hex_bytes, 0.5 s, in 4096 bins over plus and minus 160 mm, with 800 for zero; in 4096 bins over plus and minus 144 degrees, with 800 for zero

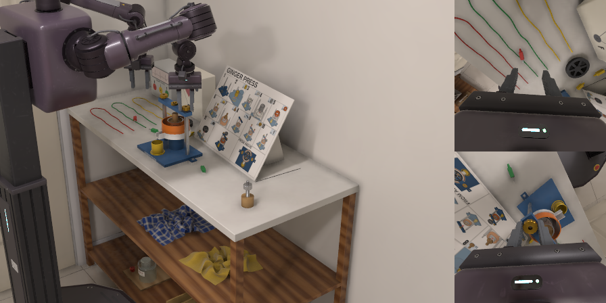R -144 844 2080, 0 100 0, -100 0 -5, 29. L -345 889 2417, 0 100 0, 99 0 -17, 48. Base. Camera 1040, 0 44 90, 100 0 0

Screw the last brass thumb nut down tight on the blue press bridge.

800800800801800A88FF68008008008008008008F6800800800
